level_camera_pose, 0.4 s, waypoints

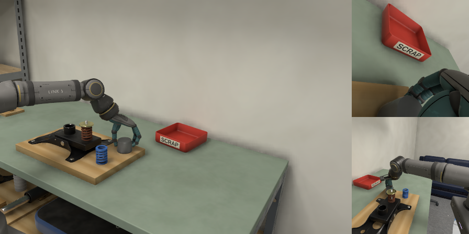R -139 441 938, 0 100 0, 97 0 26, 43, tips 14 8 104, 19 64 105, 3 64 105. Base. Camera 493, 2 34 94, 100 -7 0
R465610484500600500597500526043t500500500i500500500m500500500 B500500500

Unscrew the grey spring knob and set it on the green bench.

R465603484500600501597499525064t500490500i500514500m500515500
